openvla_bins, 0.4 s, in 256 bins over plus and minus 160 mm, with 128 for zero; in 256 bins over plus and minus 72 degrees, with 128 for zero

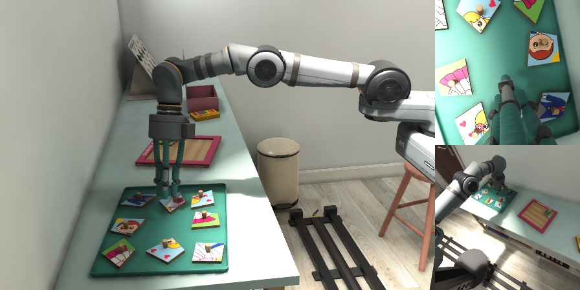R -131 120 1149, -5 99 9, -87 0 -49, 27. Base. Camera 614, -5 -92 -38

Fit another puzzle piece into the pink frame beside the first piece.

113 139 103 130 156 139 44 128 128 128
